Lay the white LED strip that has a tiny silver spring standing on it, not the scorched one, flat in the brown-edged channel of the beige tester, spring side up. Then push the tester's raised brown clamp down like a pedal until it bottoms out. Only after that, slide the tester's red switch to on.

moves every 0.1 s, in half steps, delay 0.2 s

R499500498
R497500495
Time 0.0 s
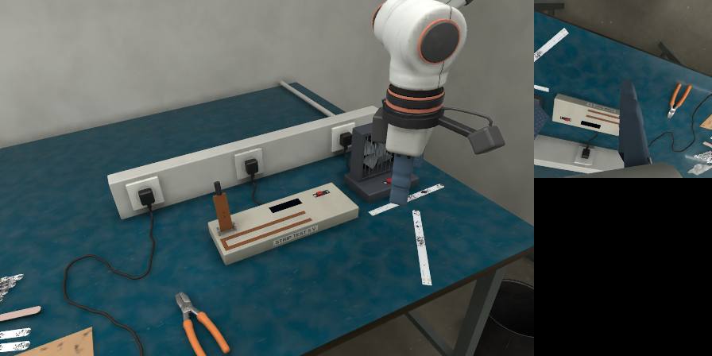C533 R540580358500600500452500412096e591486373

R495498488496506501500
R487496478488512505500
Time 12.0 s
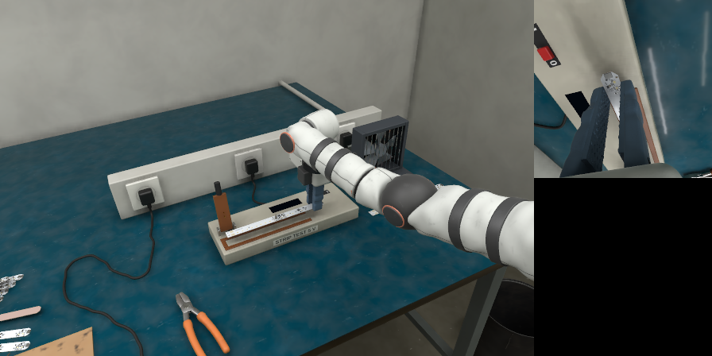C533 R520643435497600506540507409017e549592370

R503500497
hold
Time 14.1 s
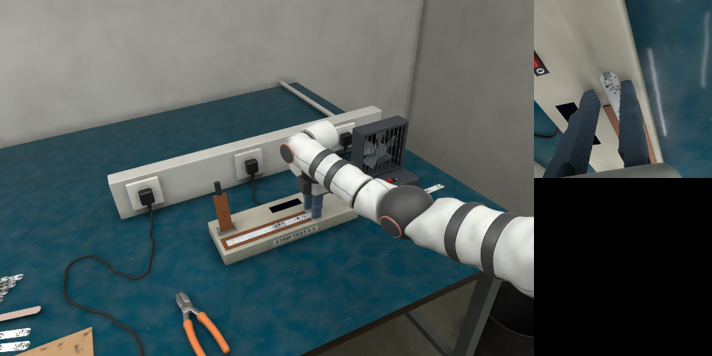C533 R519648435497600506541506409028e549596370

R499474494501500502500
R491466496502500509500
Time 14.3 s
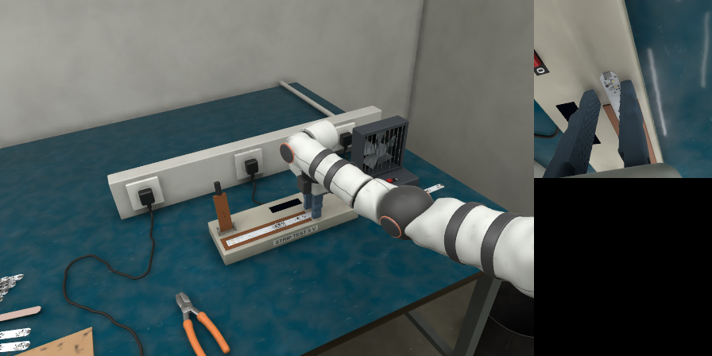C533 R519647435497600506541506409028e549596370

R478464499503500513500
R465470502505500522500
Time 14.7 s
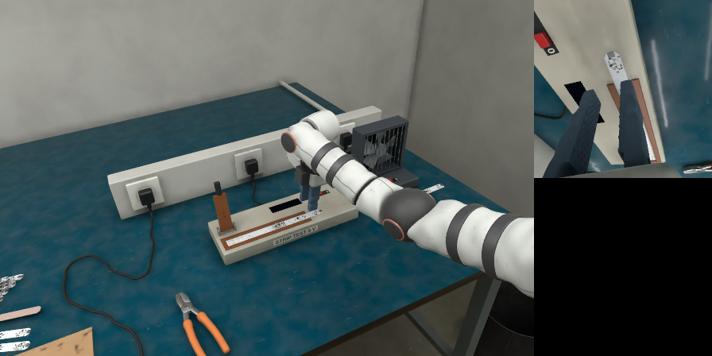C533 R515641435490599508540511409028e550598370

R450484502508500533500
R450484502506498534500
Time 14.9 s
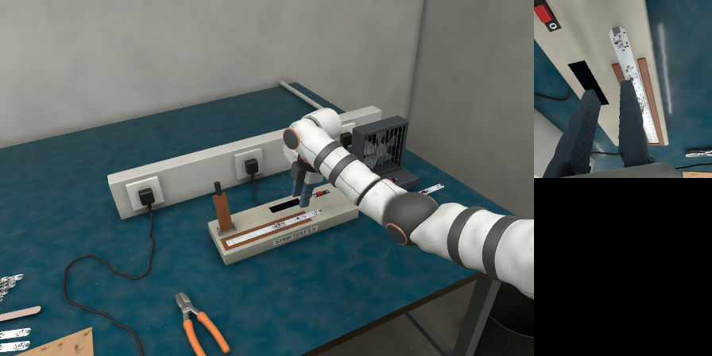C533 R510638436479597511539519410028e552600370

R450486504508498535500
R448486504508500535500
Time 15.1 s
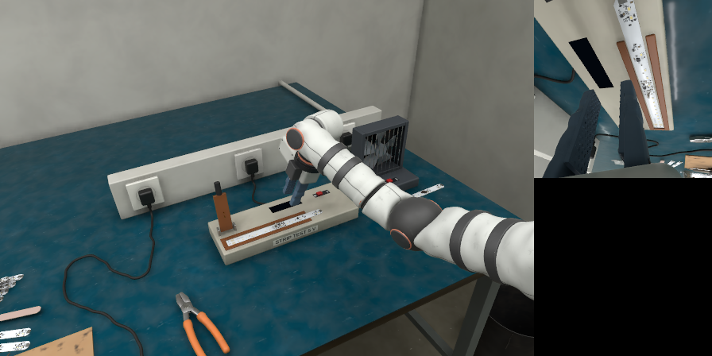C533 R505637436467593514536526411028e554602370

R448486502508500535500
R450484502508500535500
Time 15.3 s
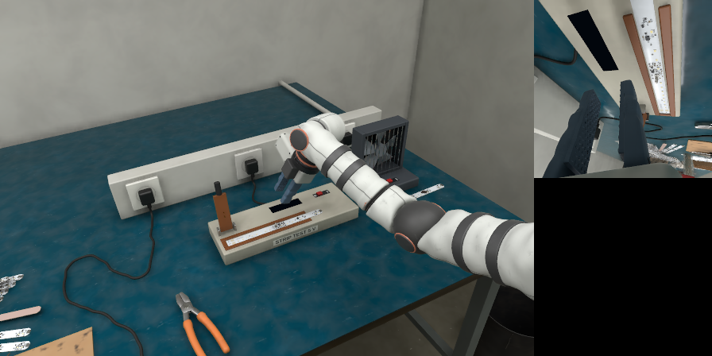C533 R499636437455588516533533412028e556604370

R450484502508500533500
R450486502508500533500
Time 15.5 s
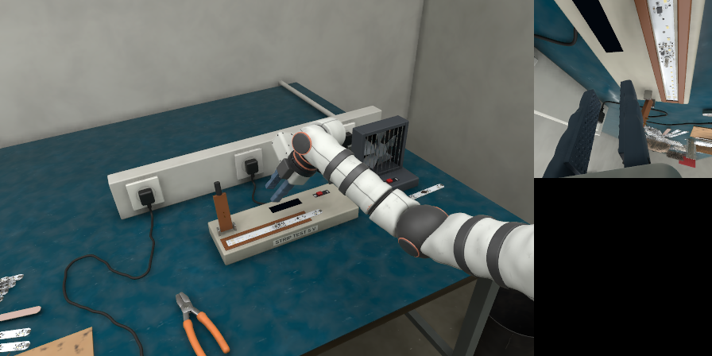C533 R493634437444581519528540413028e557606370

R450486502508498535500
R452484503508498535500
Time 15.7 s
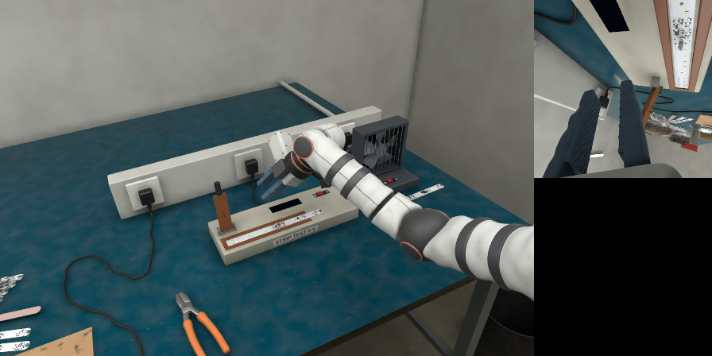C533 R488632438435573521523545414028e558608370

R452482503508500533500
R454484503507502531500
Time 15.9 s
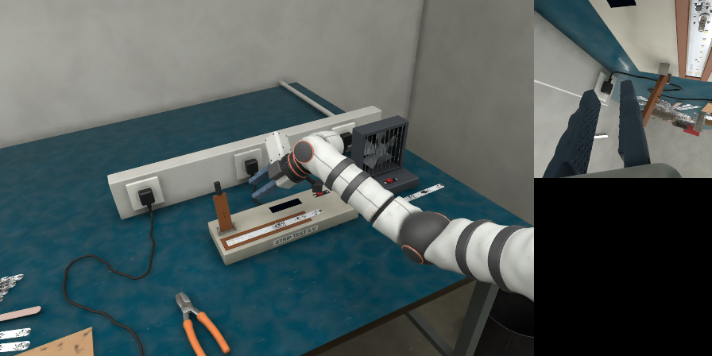C533 R482631438426563522518550416028e559609369

R456486502506500526500
R467488500506500518500
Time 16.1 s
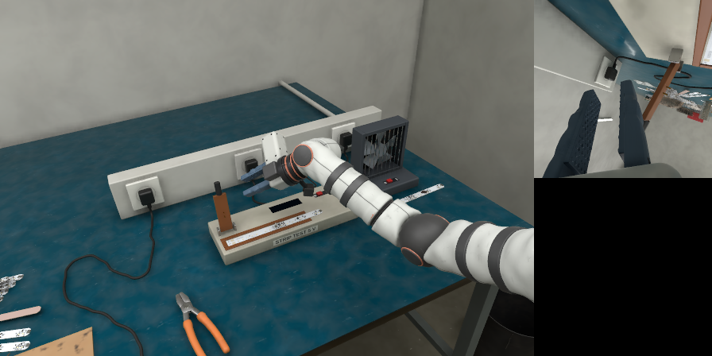C533 R477629439419553524511555417028e558610368

R480492499504500509500
R490496498501500504500
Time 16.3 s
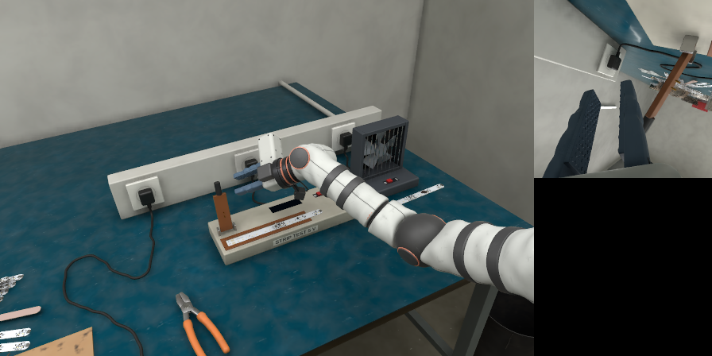C533 R472628439414545525507557418028e556609368

hold
hold
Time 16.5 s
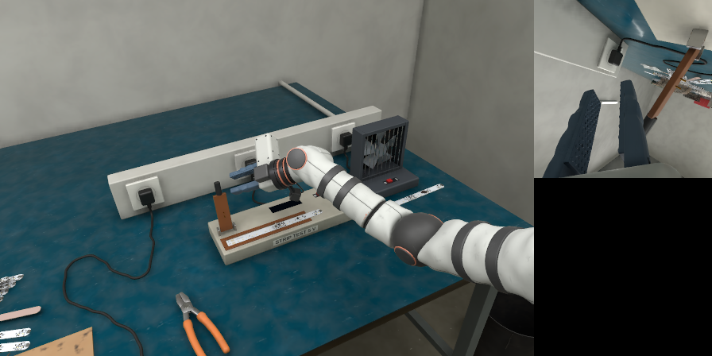C533 R470628439413543525505558419028e555608368

R502498499
hold
R499498498
R489500495
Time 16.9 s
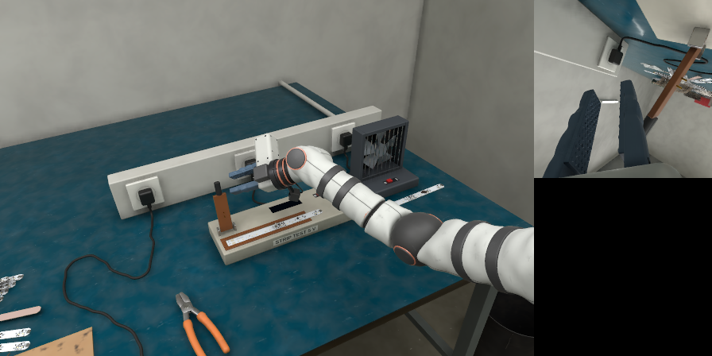C533 R470628439413543525505558419028e555608368

R478500490
R468500486
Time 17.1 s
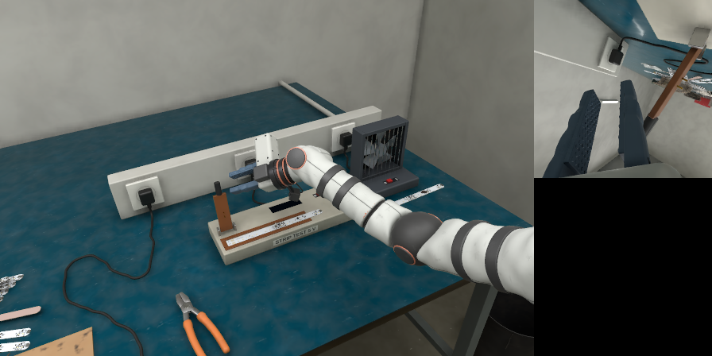C533 R470628440413543525505558419028e554608368

R467502482
R481496479
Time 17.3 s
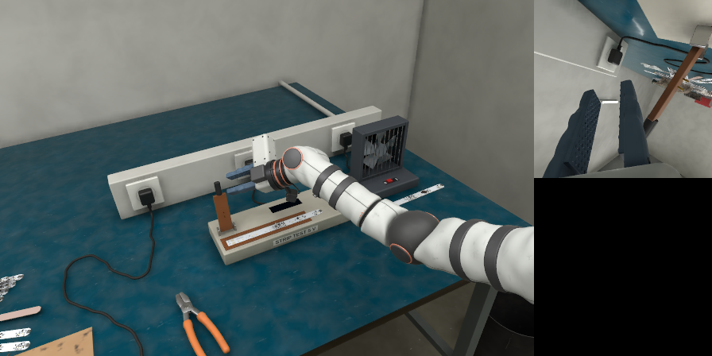C533 R467628439413542525505558419028e552606367

R497492477
R506490475
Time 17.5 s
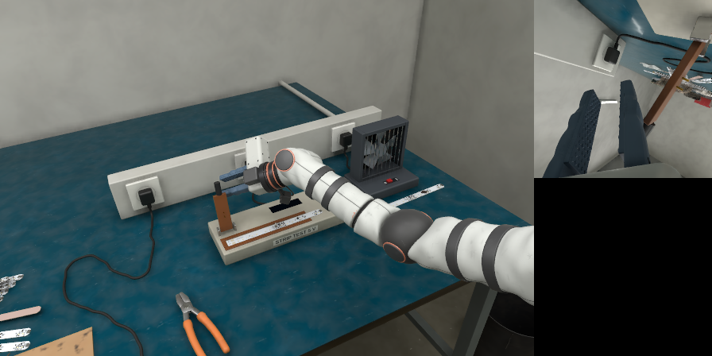C533 R464628437413543525505558419028e549605366

R509490471
R512494462499500496500
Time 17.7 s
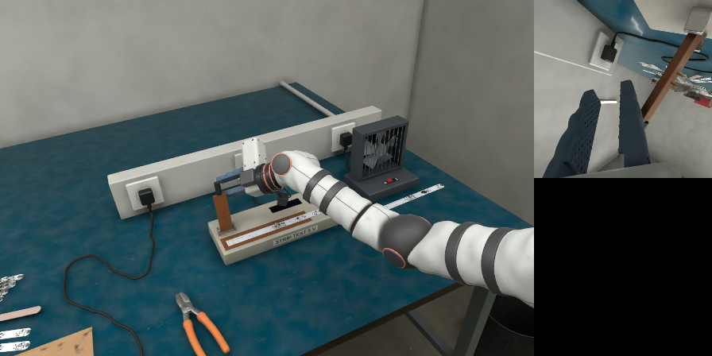C533 R463628435413543525505558419028e550608365

R516498452499500489500
R516506444496500484500
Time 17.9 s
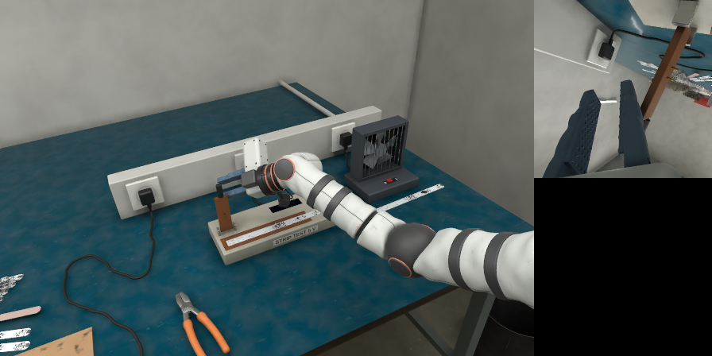C533 R464627432413543525505558419028e552612364

R517514440494498482500
R516528442494498482500
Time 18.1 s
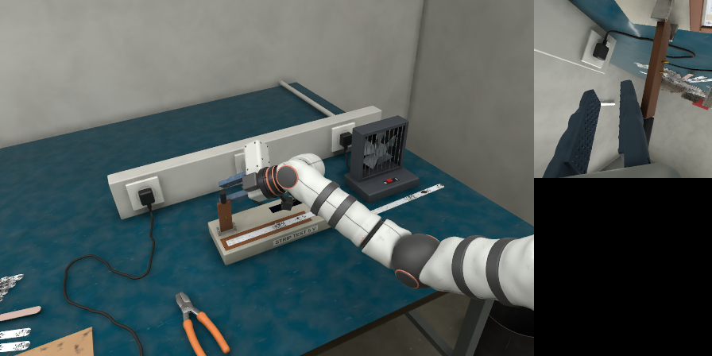C533 R466627428415546525507557418028e555616362

R513540448494500482500
R510546459494500482500
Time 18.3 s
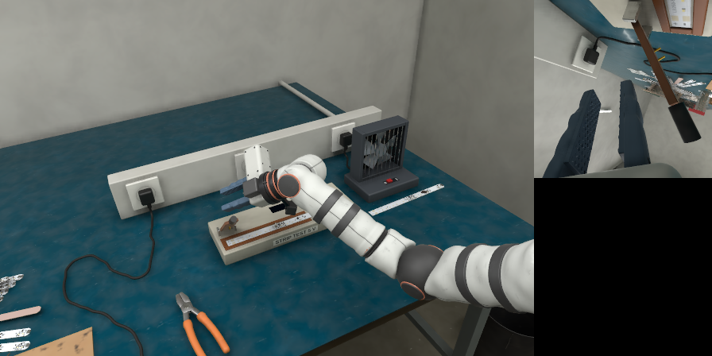C533 R467628421418552524510555417028e556620359

R507546471496498484500
R506536483496498491500
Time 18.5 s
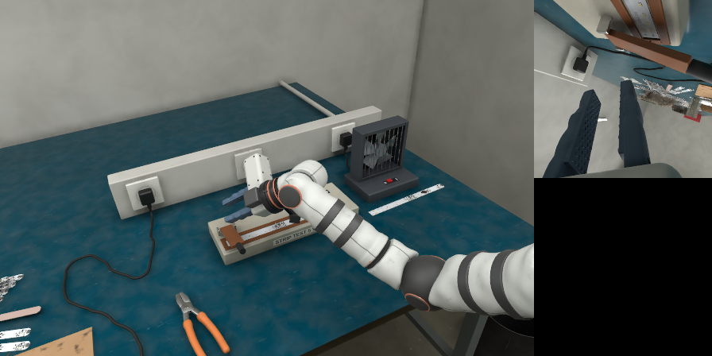C533 R469632416422558523514552416028e556623356

R505524489499500496500
R502516492500500498500
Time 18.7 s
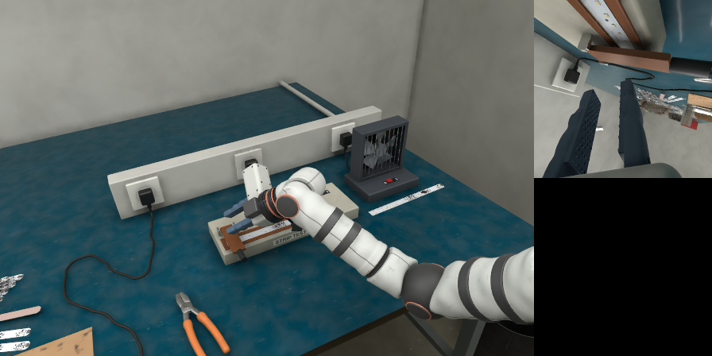C533 R470638413425563522517550415028e556624354

R501508494
R501504496
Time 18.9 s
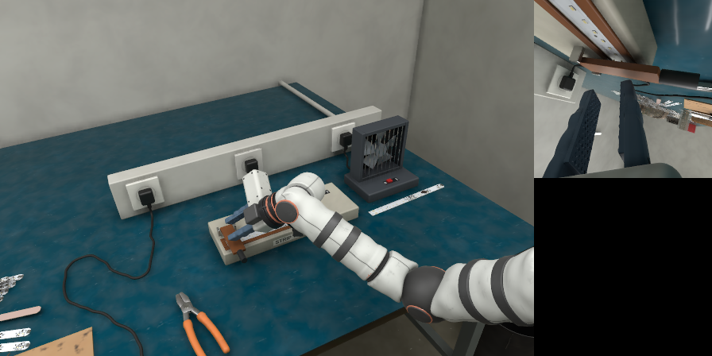C533 R470641412426564521518549415028e556625353

hold
hold
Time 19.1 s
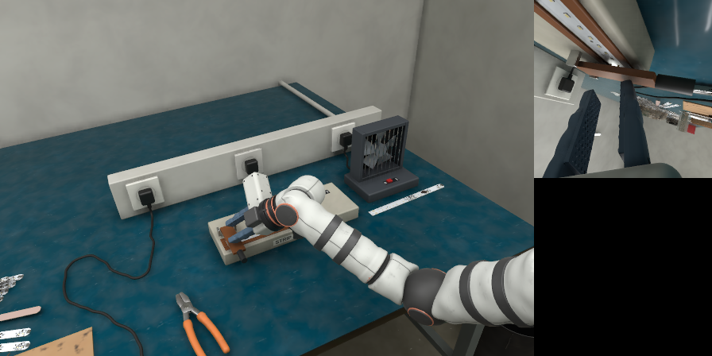C533 R470641411426564522518549415028e556625353

R502490500
R507478506
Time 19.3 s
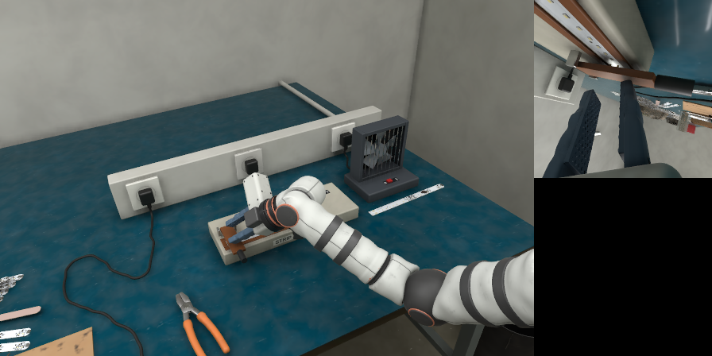C533 R470642411426564522518549415028e557625353

R526472527500500498500
R552476550503502497500
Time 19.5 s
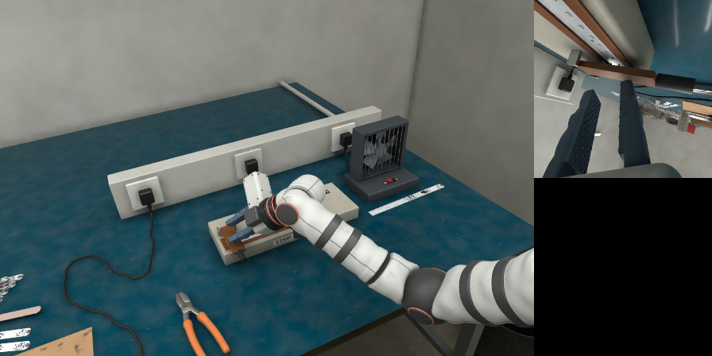C533 R470640412426564521518549415028e556625353

R569486564503502495500
R575498572504502493500
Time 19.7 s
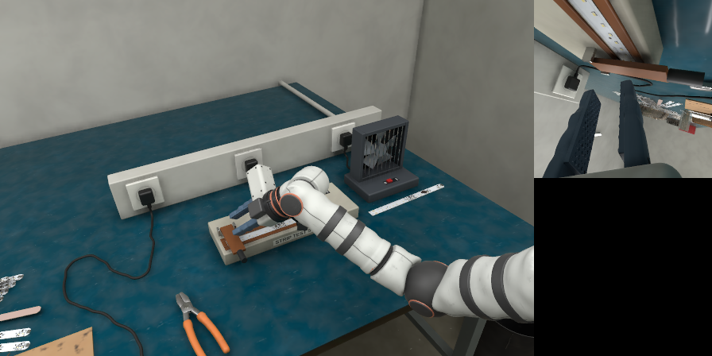C533 R474638416427565522518549415028e558624356

R576502574506502493500
R574504574506504493500
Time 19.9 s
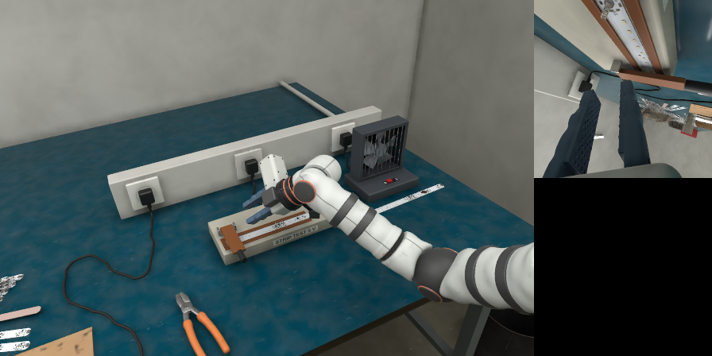C533 R482637423429566523519550415028e563622361

R574504574506504493500
R576504574506504493500
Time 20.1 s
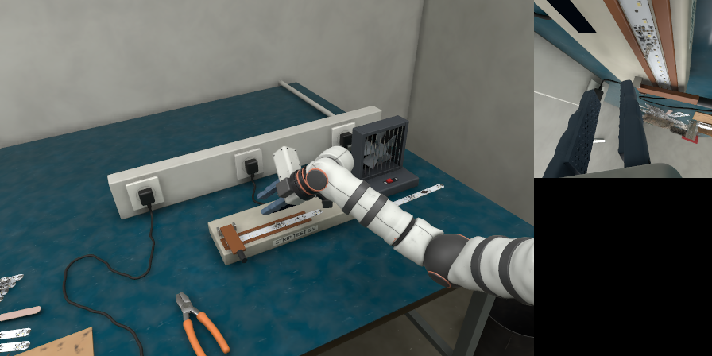C533 R490637432431568525519551416028e569619365

R577506572506504493500
R574510568506504493500
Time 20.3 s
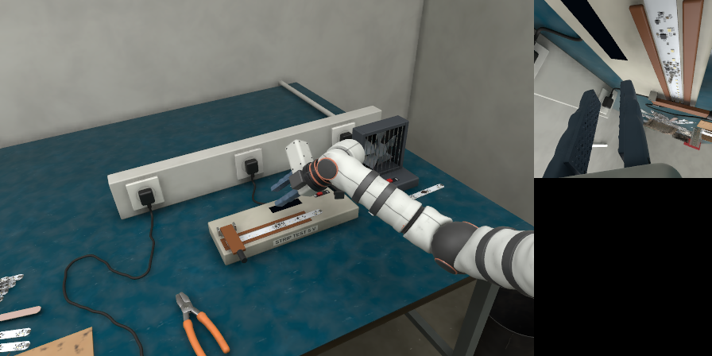C533 R499638440433569527520552417028e573616369

R563520553
R551528535503502497500
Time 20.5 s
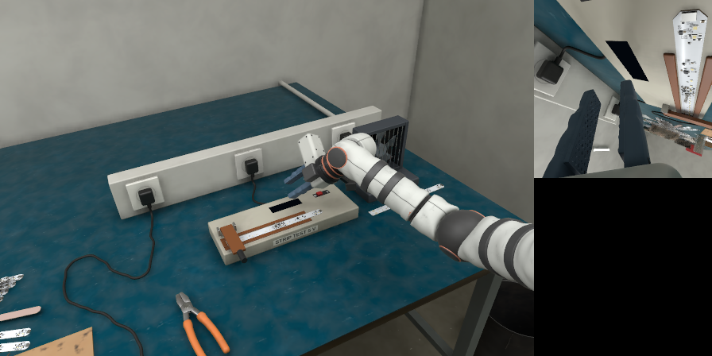C533 R507639449435570529520553418028e575612372

R538524520
R526516511
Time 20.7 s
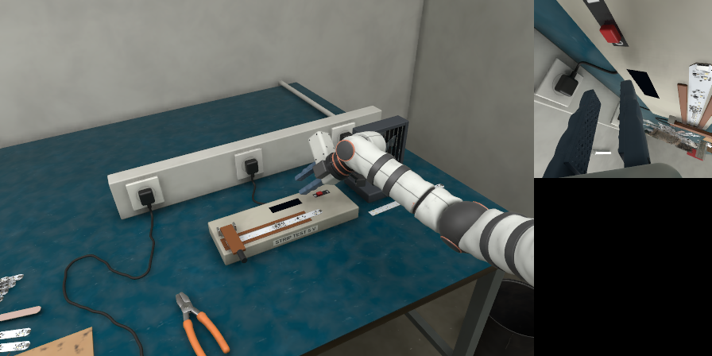C533 R514642454436570530520553418028e577609374

R519508505
R516500504
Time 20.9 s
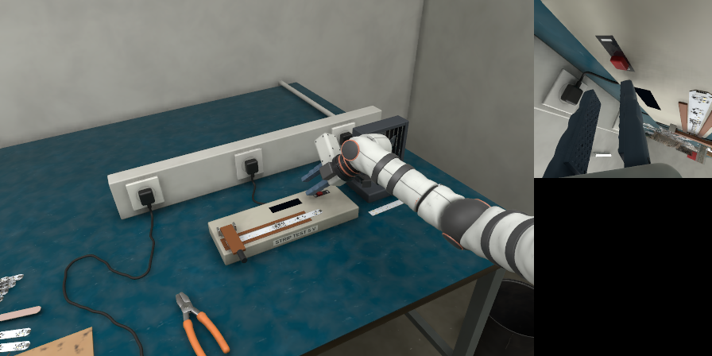C533 R517645456436571531520554418028e577608375

R516498504
R514498503
